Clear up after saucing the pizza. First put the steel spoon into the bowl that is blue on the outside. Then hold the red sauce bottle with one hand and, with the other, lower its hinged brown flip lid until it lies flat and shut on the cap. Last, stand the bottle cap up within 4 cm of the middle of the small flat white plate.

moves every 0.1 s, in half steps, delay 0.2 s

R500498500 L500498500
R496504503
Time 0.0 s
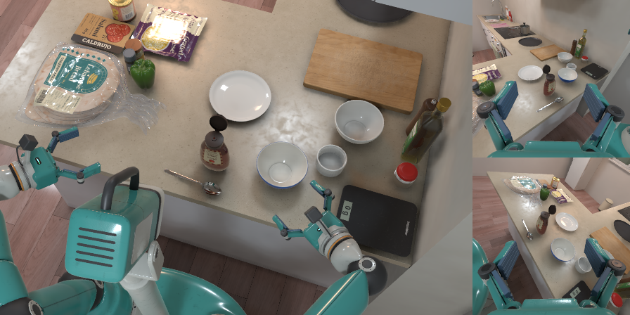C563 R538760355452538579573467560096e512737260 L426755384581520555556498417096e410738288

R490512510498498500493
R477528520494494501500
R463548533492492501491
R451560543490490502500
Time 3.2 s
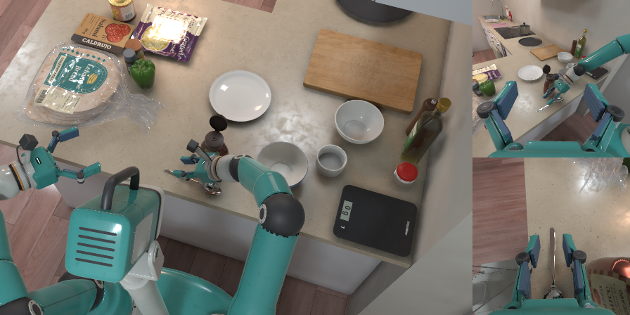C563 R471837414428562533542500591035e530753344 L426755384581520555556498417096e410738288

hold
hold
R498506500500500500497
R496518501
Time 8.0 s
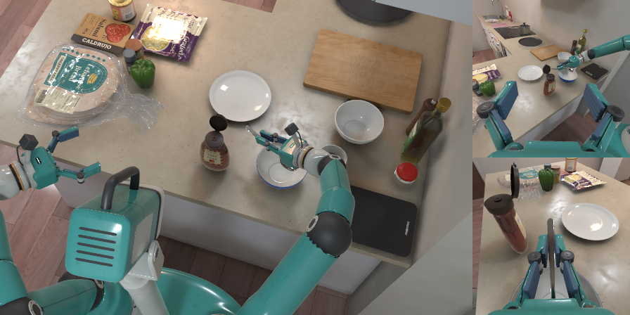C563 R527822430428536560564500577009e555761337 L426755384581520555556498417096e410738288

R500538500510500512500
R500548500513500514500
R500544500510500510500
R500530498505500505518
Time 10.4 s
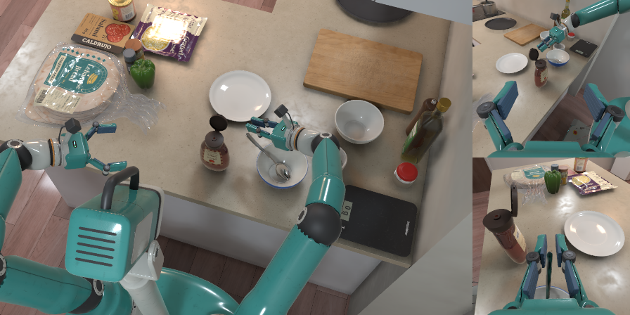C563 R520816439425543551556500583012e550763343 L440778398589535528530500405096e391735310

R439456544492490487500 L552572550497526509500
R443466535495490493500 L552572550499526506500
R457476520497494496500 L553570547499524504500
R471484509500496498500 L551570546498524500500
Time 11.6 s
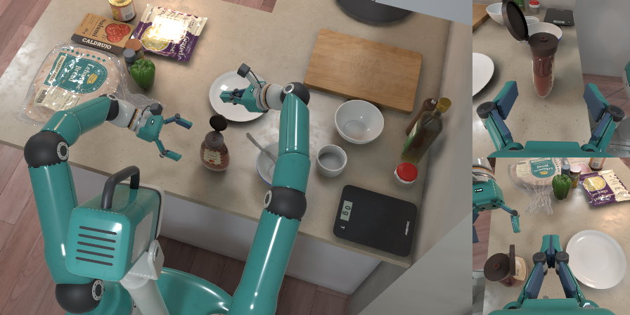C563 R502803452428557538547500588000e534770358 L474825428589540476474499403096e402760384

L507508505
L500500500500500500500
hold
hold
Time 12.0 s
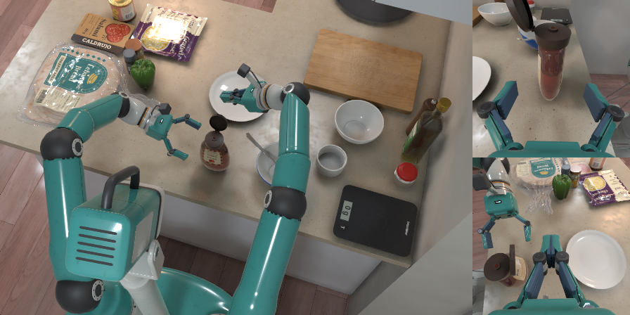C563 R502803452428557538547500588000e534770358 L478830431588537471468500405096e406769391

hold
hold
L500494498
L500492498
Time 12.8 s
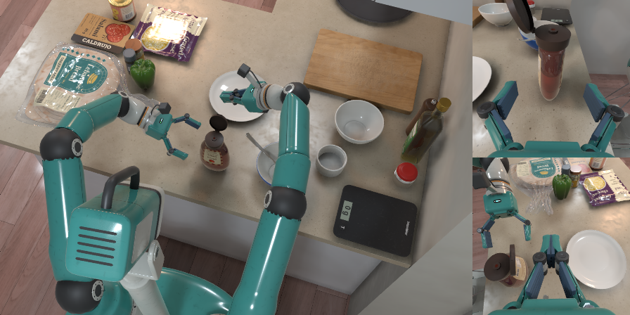C563 R502803452428557538547500588000e534770358 L477829431588538471469500405096e406769391

R495502485 L519508492
R496502476 L534514488
R495502472 L548518483
R495504474 L553522480500498500500
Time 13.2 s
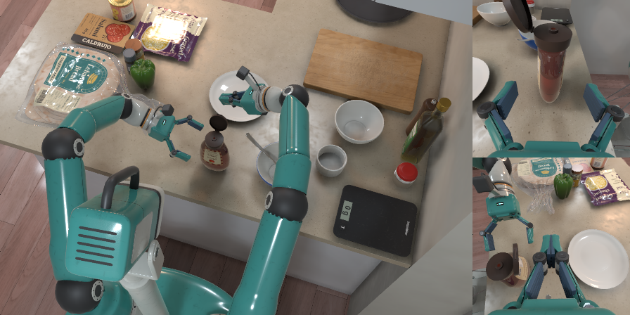C563 R501804450428557538547500588000e534768356 L480831430588538471469500405096e407769391

R494502479 L551524480
R496500489 L538516485
R499498496 L523508492
L511502496
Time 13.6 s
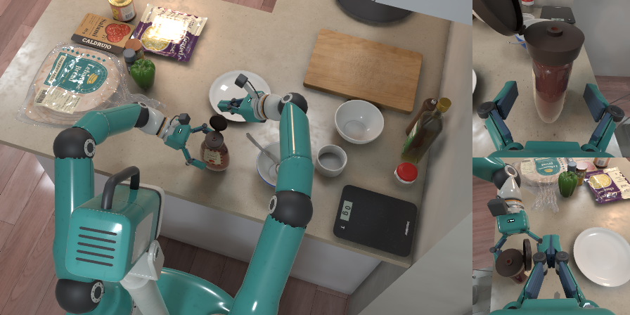C563 R500805445428557538547500588000e536763352 L491836427588537471469499405096e413770393

hold
hold
L498498498500500500460
L498498498500500500460
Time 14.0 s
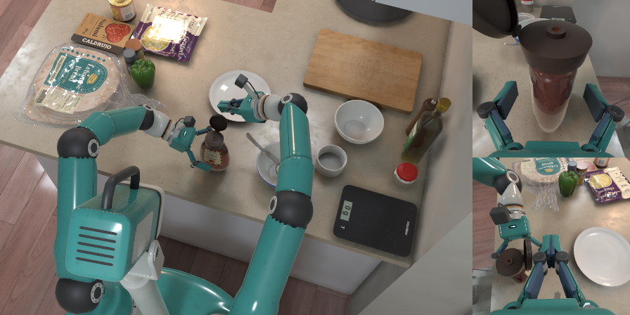C563 R500805445428557538547500588000e536763351 L494837426588537471469500405096e415771393

L500498498500500500460
L500496498
L500496498502500500460
L500496498502500500460
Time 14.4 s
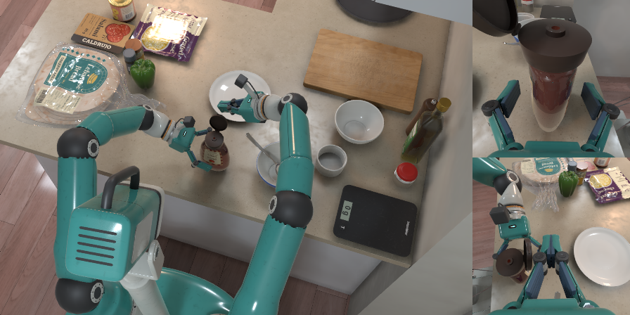C563 R500805445428557538547500588000e536763351 L493837426588537471469500405085e415771393

L500498498500500500500
L500498498
hold
hold
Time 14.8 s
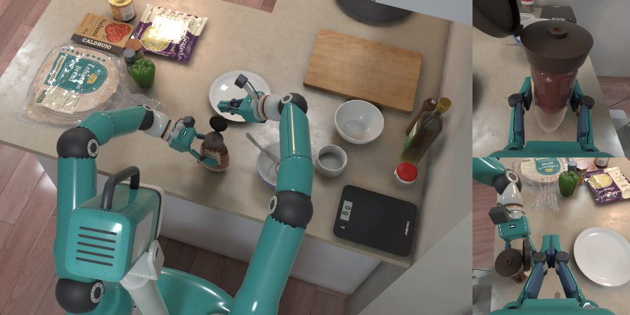C563 R500805445428557538547500588000e536763351 L494837426588537472469500405051e415771393

R496500489
R492502477
R490498465
R489492459
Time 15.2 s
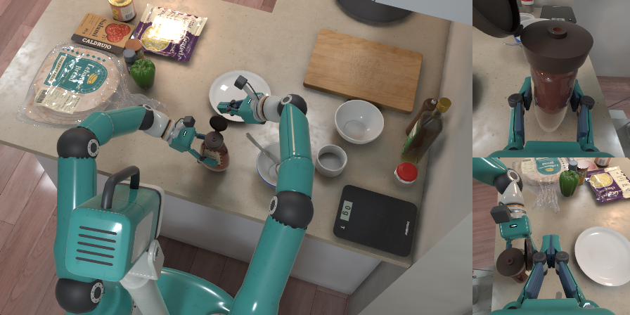C563 R499806444428557538547500588000e536762351 L494837426588537471469500405051e415771393

R486490456
R486488456
R488490455
R490496455
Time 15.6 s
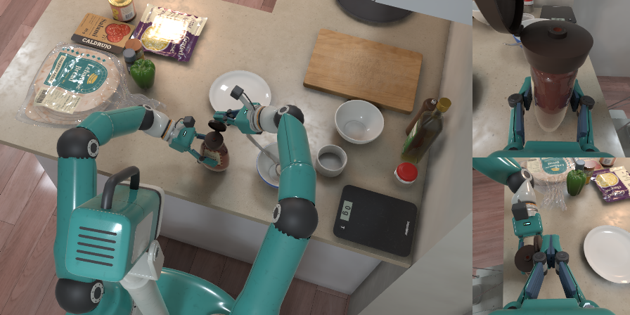C563 R497805435428557539547500588000e537755344 L494837426588537471469500405051e415771393

R490506459
R494514465
R495518472
R496516480
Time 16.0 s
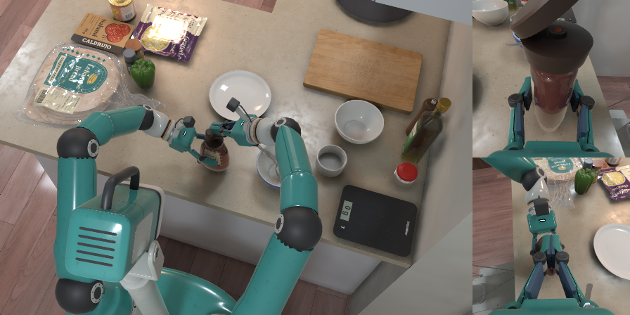C563 R495806426428557539547500588000e537750336 L494837426588537471469500405051e415771393

R498516488
R499514492
R497510494
R497508494
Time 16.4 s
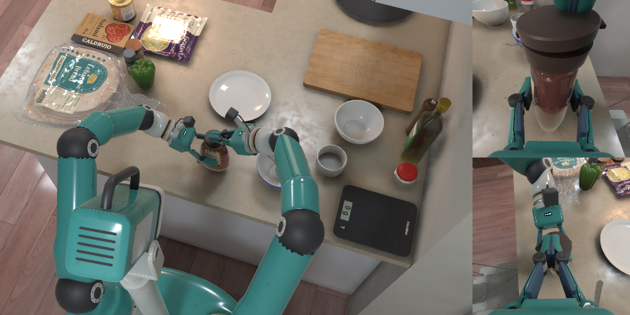C563 R494810423428557539547500588000e538749334 L494837426588537471469500405051e415771393

hold
R500506498
hold
hold
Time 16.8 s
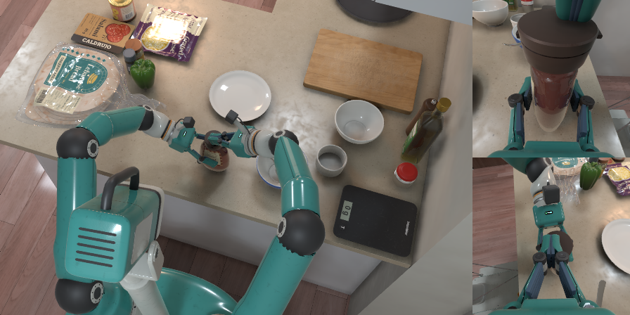C563 R494811422427557539547499588000e538749334 L493837426588538472469501405051e415771393

R503496495
R509484492498500498510 L500496500
R524464485498500500509 L498486502
R539446479500500500532 L499474506500498500500
R557448467 L503460530502490500500
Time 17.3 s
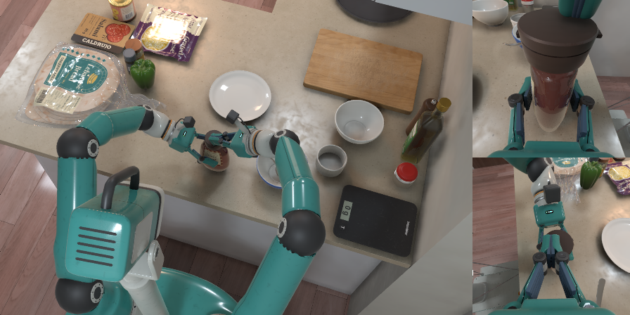C563 R495810422428557538547500588000e538748333 L494837426588537471469500405051e415771393

R570458459500500500540 L506454556500480500500
R572468460500498500540 L513458581500474500500
R563474466500498500540 L519466594500470500500
R546480475 L526474599502468498500
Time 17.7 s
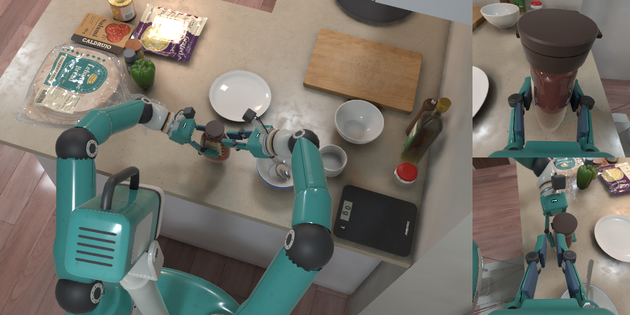C563 R506800415428557539547500588020e542745324 L494831433590538478476500403051e415769392

R528488485 L530476598502466498500
R511494492 L532480598500464500500
L536486597500464500500
R500498498 L540494594502464500500
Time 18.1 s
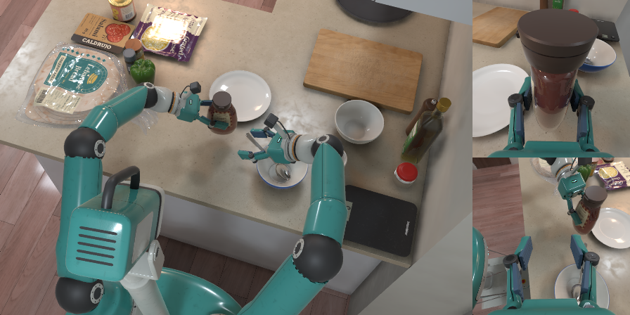C563 R517796410427557538547500588059e545744319 L500826454593538499499500400051e419774395

L539500592502464500500
R500496498 L536506585502466500500
L529510572502470500500
L519508549502478498500
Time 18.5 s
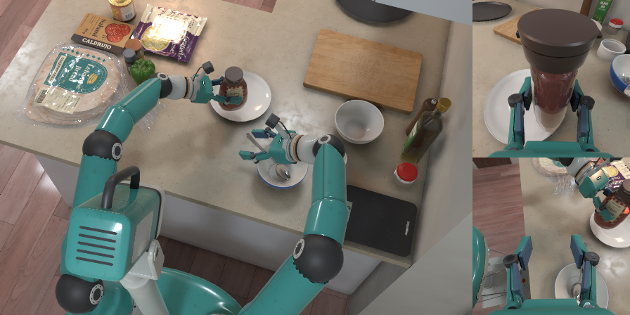C563 R517796410427557538547500589060e545744319 L508825475590538522524500403051e428783398

L511504528502486498500
L504498511500492500500
L500496502
hold
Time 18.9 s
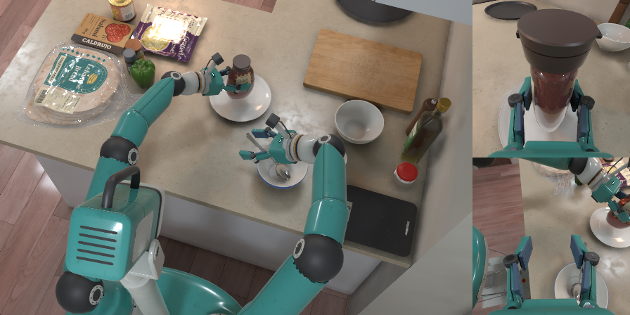C563 R517796410427557538546500589060e545744319 L513828486585537537540500408051e435792400

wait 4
R499496496
hold
hold
hold
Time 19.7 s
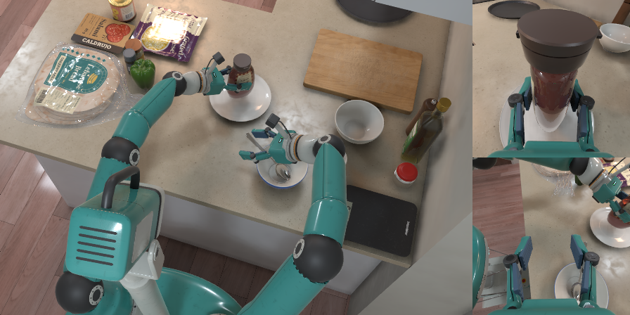C563 R517796410427557538546500589060e545744319 L513828487585538538541500409051e435793400

L500504498
L500514498
L498526498
L498530498
L500526498
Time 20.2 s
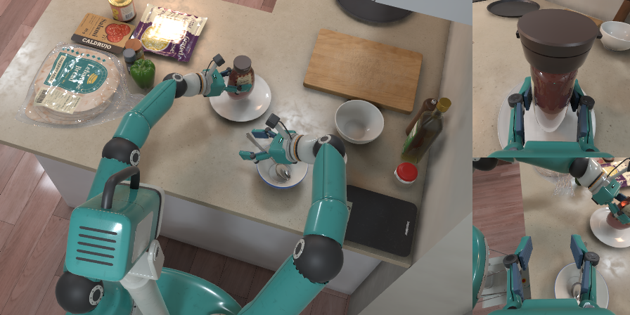C563 R517796410427557538546500589060e545744319 L513830487585538538541500409051e435794400

L500514498
L499502496
L499502496
hold
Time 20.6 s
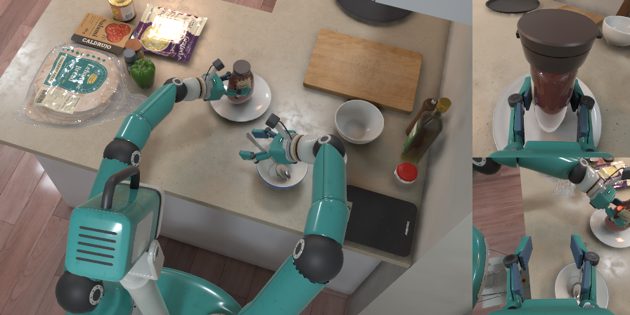C563 R517796410427557538546500589060e545744319 L513835487585537538541500409051e436797401

R500498498
L500496498500500500500
hold
hold
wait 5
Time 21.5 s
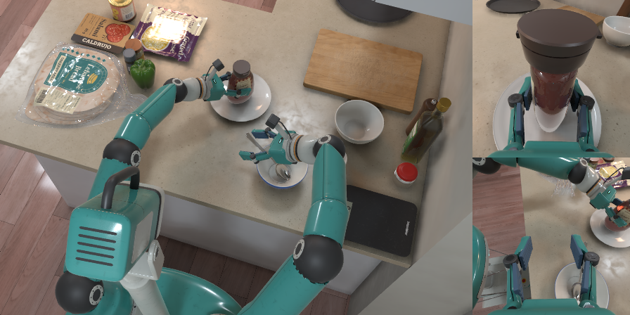C563 R517796410427557538546500589060e545744319 L513835487585537538541500409051e435796401

L500496498500500500529
hold
hold
hold
hold
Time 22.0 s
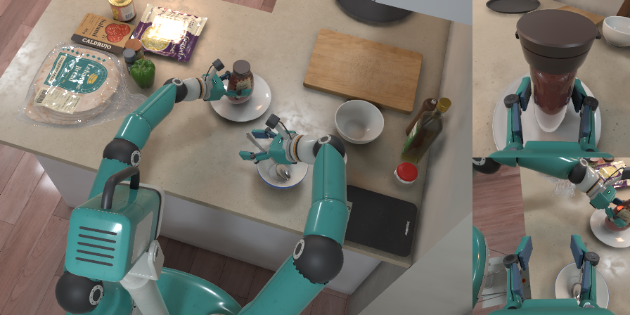C563 R517796410427557538546500589060e545744319 L513835487585537538541500409064e435796401

hold
hold
L493498495
L484498491
L467490484
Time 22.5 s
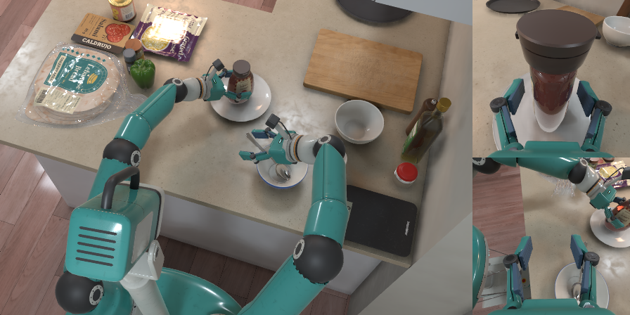C563 R517796410427557538546500589060e545744319 L513835487585537538541500409080e435796401

L449480475
L431470470
L422462463
L423460465
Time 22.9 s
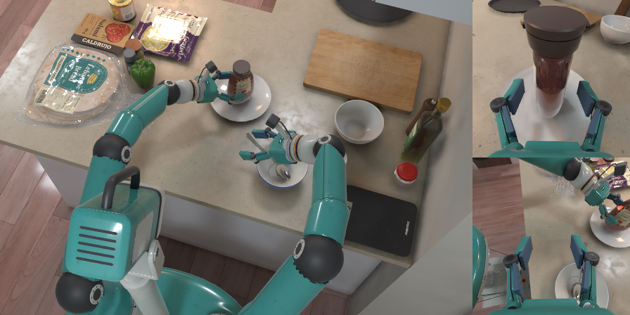C563 R517796410427557538546500589060e545744319 L506834484585537538541500409080e429788400

L431460468
L449468475
L466478482
L482490489
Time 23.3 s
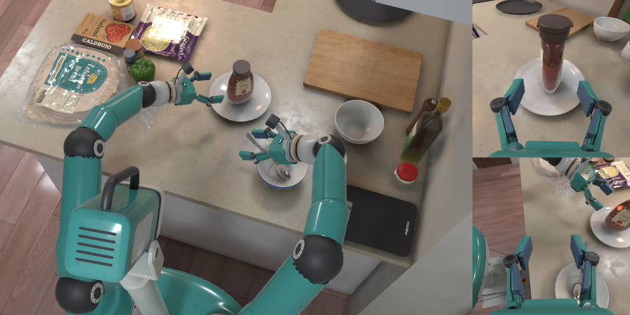C563 R517796410427557538546500589060e545744319 L490826477585537539542500409080e416773394

hold
L500496498
hold
hold
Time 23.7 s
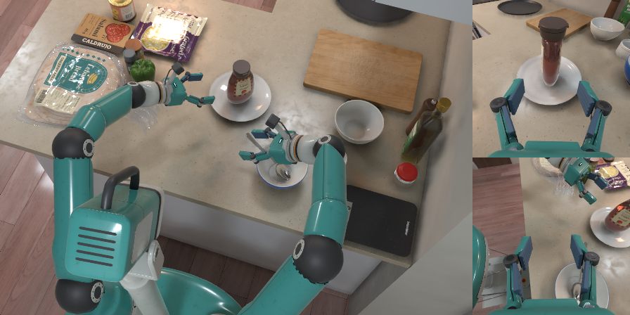C563 R517796410427557538546500589060e545744319 L485824474585537538541500409080e413770392

hold
hold
hold
hold
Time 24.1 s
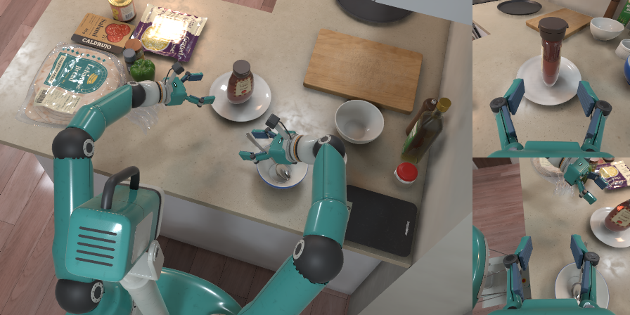C563 R517796410427557538546500589060e545744319 L485824474585537538541500409080e413770392

hold
hold
hold
hold
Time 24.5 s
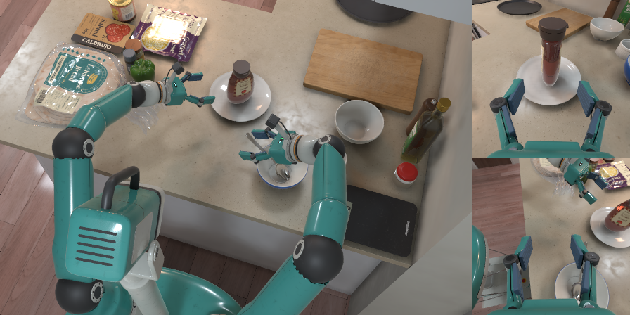C563 R517796410427557538546500589060e545744319 L485824474585537538541500409080e413770392

hold
hold
hold
hold
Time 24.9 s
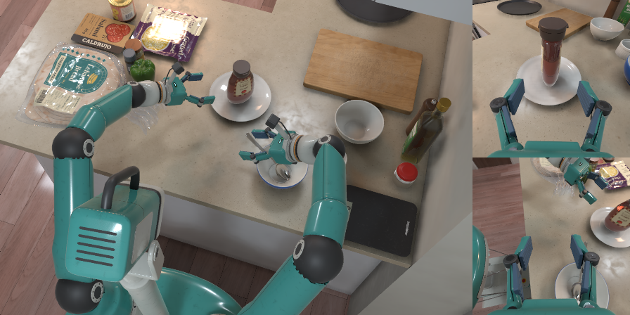C563 R517796410427557538546500589060e545744319 L485824474585537538541500409080e413770392

done
